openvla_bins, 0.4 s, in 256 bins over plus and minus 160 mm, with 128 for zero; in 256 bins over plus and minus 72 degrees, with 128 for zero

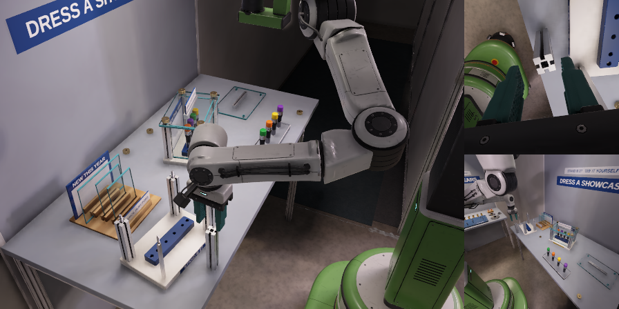R -52 158 971, -1 79 61, -88 -30 37, 44. Base. Camera 906, 1 -79 -61

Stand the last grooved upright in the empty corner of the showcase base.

129 155 156 128 120 122 119 128 128 128
